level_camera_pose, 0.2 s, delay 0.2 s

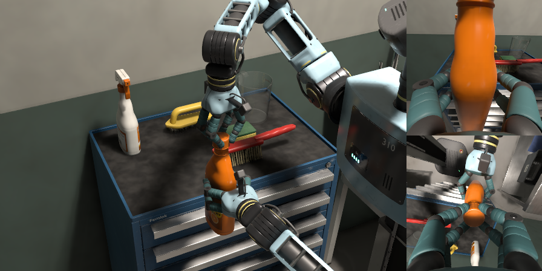R 32 667 960, 0 100 0, -80 0 -60, 14, tips 19 -15 130, 19 15 130, -19 15 130, -19 -15 130. L 33 812 962, -40 21 89, 91 0 41, 52, tips 18 33 131, 19 -35 131, -19 -37 131, -19 32 130. Camera 962, -1 57 82, 100 1 0
R508667490500600500420500440014t500500500i500500500m500500500r500500500 L508703490460521589591500541052t500500500i500500500m500500500r500500500

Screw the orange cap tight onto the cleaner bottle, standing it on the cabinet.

R509667490500600500420500440000t499517493i502473486m502472484r502529483 L509703490460521589591500541037t500476494i500540486m500539487r500463486
